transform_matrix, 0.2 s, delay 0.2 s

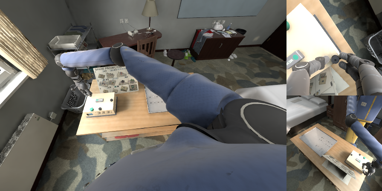R 866 200 922, -1 0 -100, 85 52 -1, 28, tips 0 -26 176, 15 24 178, -15 25 178. Base. Head -26 53. Camera 126 -33 1652, 54 -26 -80, -43 -90 0
matrix: -0.522 0.853 -0.006 0.866 0.853 0.522 -0.005 0.200 -0.001 -0.007 -1.000 0.922; gripper: 0.028; thumb: 0.000 -0.026 0.176; index: 0.015 0.024 0.178; middle: -0.015 0.025 0.178
base: 0.000 0.000 0.000
head: -0.446 0.920

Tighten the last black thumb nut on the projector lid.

matrix: -0.849 0.528 -0.004 0.867 0.528 0.849 -0.005 0.199 0.001 -0.006 -1.000 0.926; thumb: 0.000 -0.026 0.177; index: 0.015 0.025 0.178
